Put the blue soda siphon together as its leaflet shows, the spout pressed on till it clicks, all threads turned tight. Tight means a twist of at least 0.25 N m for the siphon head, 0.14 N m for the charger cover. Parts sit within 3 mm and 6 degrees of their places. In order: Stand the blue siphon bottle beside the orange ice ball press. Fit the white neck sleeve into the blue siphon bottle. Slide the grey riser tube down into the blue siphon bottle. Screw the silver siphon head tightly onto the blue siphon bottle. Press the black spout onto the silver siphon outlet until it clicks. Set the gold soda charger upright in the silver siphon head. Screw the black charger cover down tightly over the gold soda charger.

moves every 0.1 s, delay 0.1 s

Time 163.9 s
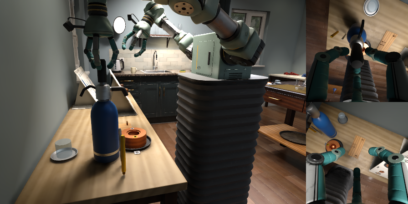C515 R467497484452582470480523595059t500462646i533519647m467519647e494439572 L451510407500600500407500536041t500529647i524486646m475485647e519460388

L502498501500433500500
L502499501500433500500
L502499500501432500500
L502499500501432500500
L502499500501433499500e494510501
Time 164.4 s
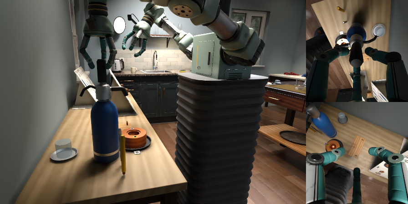C515 R467497484452582470480523595059t500462646i533519647m467519647e494439572 L451509407499600500421500438041t500529647i524486646m475485647e519461387

L501499501500433499500
L501499501500433499500
L501499501500433500500
L502499500500433500500
L502499500500433500500
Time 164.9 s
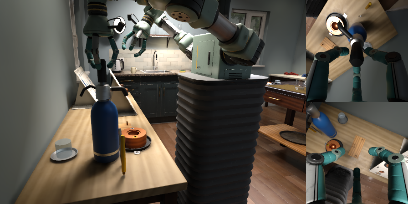C515 R467497484452582470480523595059t500462646i533519647m467519647e494439572 L451509407500600500512500401041t500529647i524486646m475486647e518465387

L502499500501433499500
L502499501501433500500
L502499501500433500500
L502499500500433499500
L502499500500437499500
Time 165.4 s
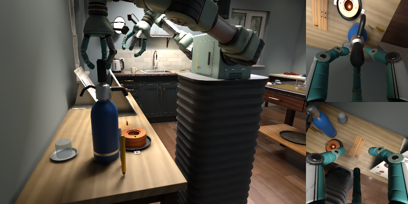C515 R467497484452582470480523595059t500462646i533519647m467519647e494439572 L451509407499600500591501459041t500529647i524486646m475486647e517468386

L501499501500456500500
L502499501500478500500
hold
hold
hold
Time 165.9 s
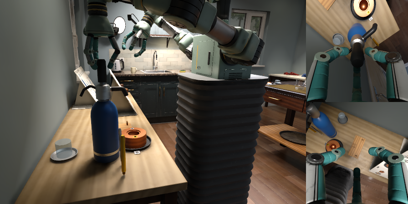C515 R467497484452582470480523595059t500462646i533519647m467519647e494439572 L451509407500600500600500507041t500529647i524486646m475486647e516469386

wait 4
L502498500
hold
hold
L502499501t500494500i496502501m505503500
hold
L502500501t500494500i496502500m505503500
Lt500495500i495503500m505503500
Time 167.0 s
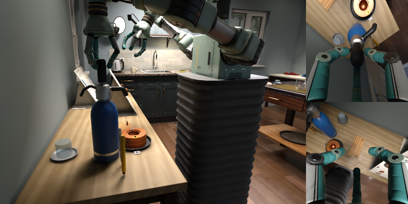C515 R467497484452582470480523595059t500462646i533519647m467519647e494439572 L451509407500600500600500507034t500524647i522487647m479487647e516469386

Lt500493497i490506496m509506496
L502499501500503500500t500485493i481511490m518511490
L501500501500521500500t500491496i489506494m511506494
L501500501500542501500m510506495
L501500501500557501500t500490496i488508494m513507494
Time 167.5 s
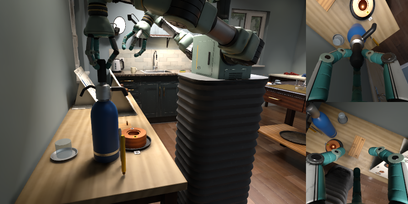C515 R467497484452582470480523595059t500462646i533519647m467519647e494439572 L451510407500600501600500501024t500520646i517490646m483490646e516469386

L502500500500562501500t500489495i488509493m515508492
L501501500499562500500t500488494i486510492m516508491
L501501500499563500500t500487494i485510491m518509490
L501501501499563500500t500486494i484511491
L502501500500563501500t500484493i482512489m520511489
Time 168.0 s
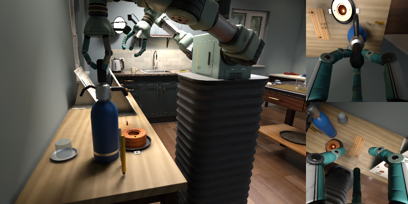C515 R467497484452582470480523595059t500462646i533519647m467519647e494439572 L451510407500600500562500422023t500520646i517490646m483490646e517466386

L501501500500563500500t500484492i481512488m521511488e499500503
L502500500500563500500i481512489
L501500501500563500500
L501500501500563500500t500484492
L501500501500562500500
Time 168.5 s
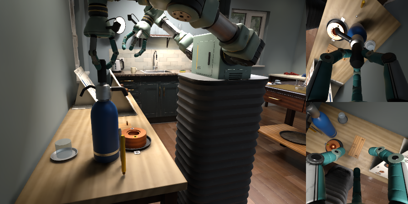C515 R467497484452582470480523595059t500462646i533519647m467519647e494439572 L451510407500600500471500404023t500519646i517490645m483490646e518464387

L502501500500562500500
L502500501500563501500
L501500501500563501500
L501500501500563501500i481513488
L501500500500563500500
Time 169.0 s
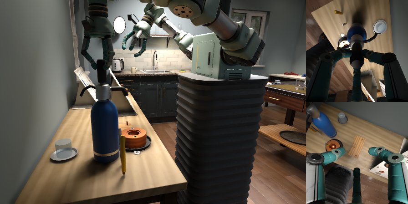C515 R467497484452582470480523595059t500462646i533519647m467519647e494439572 L451510407500600500405500469023t500519645i517490645m483490646e519462387

L502500500500563500500
L501500501500563500500
L501500501500563501500
L501500501500563501500
L502500500500563501500
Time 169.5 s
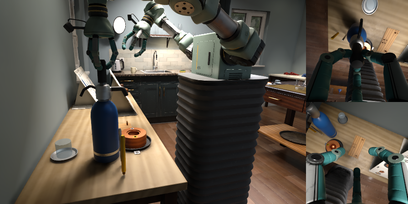C515 R467497484452582470480523595059t500462646i533519647m467519647e494439572 L451510407500600500420500560023t500519645i517490645m483490646e519460388

L502500500499563500500
L501500501499563500500
L501500501499563500500
L501500501500563500500
L502500500500563500500
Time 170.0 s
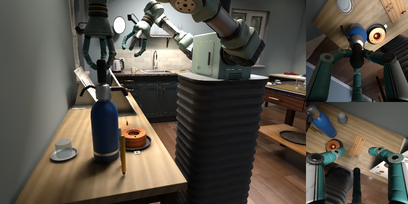C515 R467497484452582470480523595059t500462646i533519647m467519647e494439572 L451510407500600500504500600023t500519645i517490645m483490646e519458389

L501500500500562500500
L501500501500559501500
L501500501500541500500
L502500500500521500500
hold
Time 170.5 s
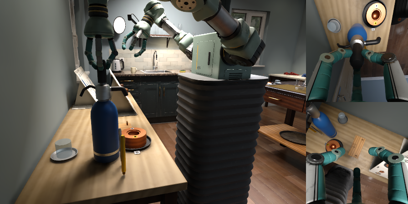C515 R467497484452582470480523595059t500462646i533519647m467519647e494439572 L451510407500600500580500559023t500519645i517490645m483490646e520457389

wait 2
Lt500491497i490507495m511506495
L501499501t500499500i499500500m501500500
L501498501t500501500i501499500m499499500
L501498501500496500500t500503500i502499500m498499500
L501498500500478500500t500504500i503499500m498499500
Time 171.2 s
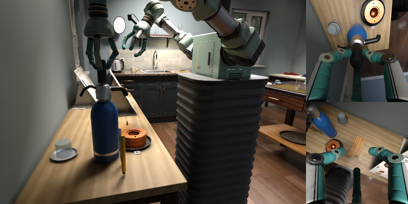C515 R467497484452582470480523595059t500462646i533519647m467519647e494439572 L451510407500600500583500555026t500521646i518489646m481489646e520457390

L501498500500457500500t500506500i505498500m495497500
L502498500500441500500t500505500i505497500m495497500
L502499500500437500500
L502499500500436500500t500502500i503499500
L502499500500436500500e496508500
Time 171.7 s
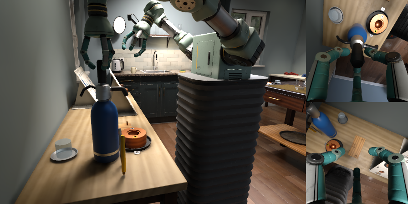C515 R467497484452582470480523595059t500462646i533519647m467519647e494439572 L451510407500600500537500593039t500528646i523486646m476486646e520457389

L502498500500436500500
L502498500500436500500
L501498501500436500500
L501499501500436500500
L501499501500436500500
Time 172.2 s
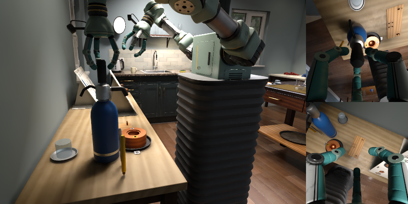C515 R467497484452582470480523595059t500462646i533519647m467519647e494439572 L451510407500600500443500582041t500529646i525486646m475486646e519459389

L502499501500439500500
L502498500500458500500
L502498500500479500500
hold
hold
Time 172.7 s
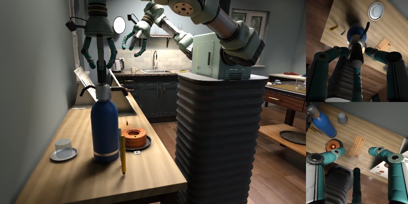C515 R467497484452582470480523595059t500462646i533519647m467519647e494439572 L451510407500600500402500520041t500529646i525486646m475486646e519460388

hold
L502499501t500493500i494503500m504502500
Lt500491500i492504500
L503500501t500496500i497502500
Lt500496500i497502500m504502500
L503500500i501500500m504502500
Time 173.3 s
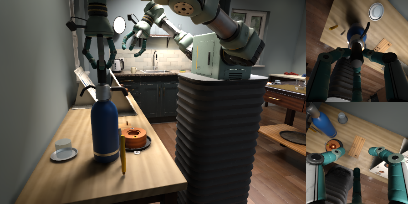C515 R467497484452582470480523595059t500462646i533519647m467519647e494439572 L451510407500600500402500520030t500522646i520489646m479488646e519460388

L502502500t500501500m504502500
L502504500t500493497i491505496m508505496
L502505500t500488495i485508493m513508493
L502505500500510500500t500487495i485508493m513508493
L502504500500527500500t500486493i483510491m515508491
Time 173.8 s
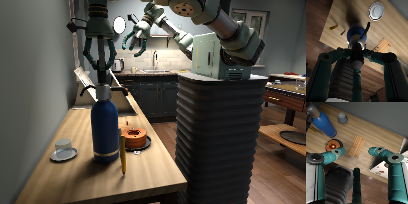C515 R467497484452582470480523595059t500462646i533519647m467519647e494439572 L451511407500600500402500520025t500520646i518490645m483490645e519461387

L502504500499544500500t500484492i481512489m518510490
L502505500499552500500t500482491i479514487m520511488
L502505500500555500500t500479489i474516484m524513485
L502505500500555500500t500476486i471519479m528515481
L501505499500555500500
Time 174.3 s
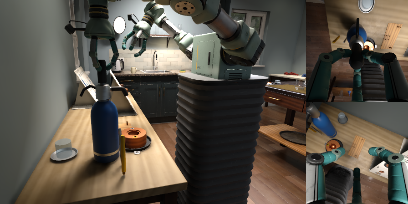C515 R467497484452582470480523595059t500462646i533519647m467519647e494439572 L451511408499600500429500571023t500519645i518489645m483491644e519460388

L501504499500555500500
L501504499500550499500i471520479
L501505500499541499500
L501505500499532499500
L501505500500528500500
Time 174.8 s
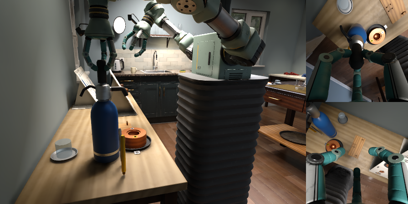C515 R467496484452582470480523595059t500462646i533519647m467519647e494439572 L451511407499600500499500600023t500519645i517489645m483491644e520459388

L501504500500526500500
L501504500500526500500t500477487i472522479m530512481
L502504500500521499500
L502504500500514499500
Li474523479m532509480
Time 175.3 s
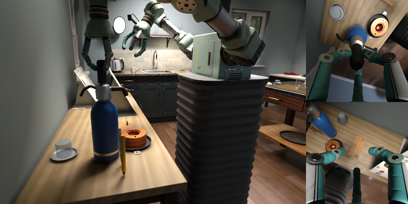C515 R467497484452582470480523595059t500462646i533519647m467519647e494439572 L451511407499600500537500593023t500518645i516488645m481494644e520458388

hold
hold
L501504500500503500500i475524479m533508481
L501505500500506500500
L501505500500510500500
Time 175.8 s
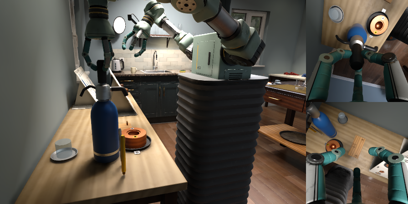C515 R467497484452582470480523595059t500462646i533519647m467519647e494439572 L451511407500600500542500591023t500518645i516488645m482493644e520458388

L501505500500511500500
L501505500500510499500i475525479m533507481
hold
hold
hold
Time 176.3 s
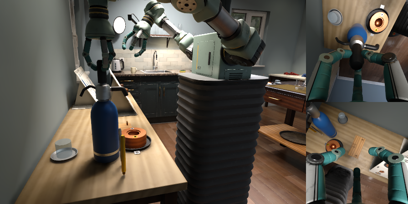C515 R467496484452582470480523595059t500462646i533519647m467519647e494439572 L451512407500600500553500585023t500518645i517489645m482492644e520458389

L502501500500498500500t500482491i478517485m524510487
L502497500500494500500t500494497i493507496m509503496
Lt500501500i501500500m499500500
L501497500t500502500i501499500m499499500
Lt500502500i502499500m498498500
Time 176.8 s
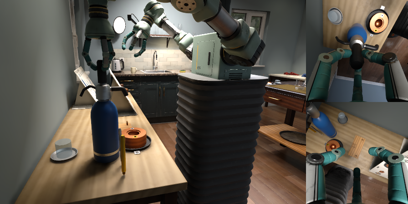C515 R466497484452582470480523595059t500462646i533519647m467519647e494439572 L451511407500600500548500588026t500520645i518488645m481492645e520458389

Lt500503500i503498500m498498500
Lt500508501i507497501m493494501
Lt500508501i507497501
Lt500506501i506498501m495495501
L502497501t500505501i505498501m497497501
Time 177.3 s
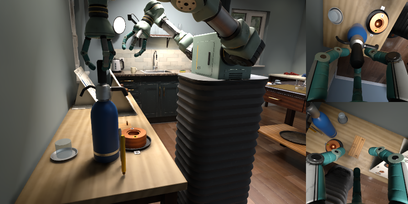C515 R467496484452582470480523595059t500462646i533519647m467519647e494439572 L451511407500600500548500588041t500528646i524485646m475487646e520458389

L502488501t500508500i507497500m494495500
L503476501i506497500
L509461503498505504500t500504500m496497500
L517452505496512508500
L529448508493522515500
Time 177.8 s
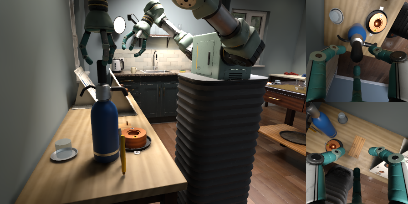C515 R467497484452582470480523595059t500462646i533519647m467519647e494439572 L452504407499600500549501587058t500537646i532481646m468481646e521454390

L539450510491529519500
L549455513488534523500
L555462515485536524500
L556473516483535522500
L554484516483531519500
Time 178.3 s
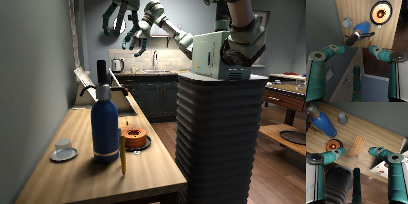C515 R467496484452582470480523595059t500462646i533519647m467519647e494439572 L467483412468594491576531557059t500538647i533481646m468481646e543442378

L544493514486523514500
L532497510490516510500
L518499506495509506500
hold
hold
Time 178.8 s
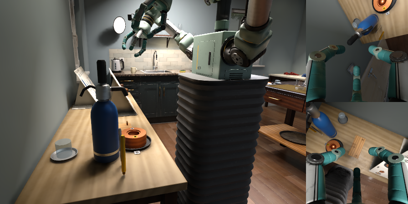C515 R467496484452582470480523595059t500462646i533519647m467519647e494439572 L484479417444582488580557520059t500538647i533481646m468481646e560442369

hold
hold
hold
hold
hold
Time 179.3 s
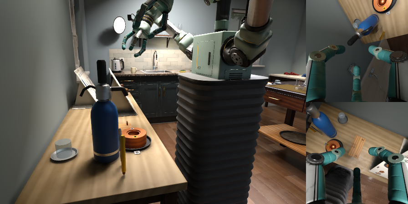C515 R467497484452582470480523595059t500462646i533519647m467519647e494439572 L485479417444582489580557519059t500538647i533481646m468481646e560442369

hold
hold
hold
hold
hold
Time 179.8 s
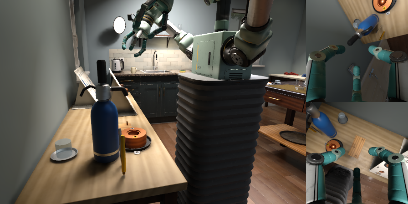C515 R467497484452582470480523595059t500462646i533519647m467519647e494439572 L485479417444582489580557519059t500538647i533481646m468481646e560442369

done
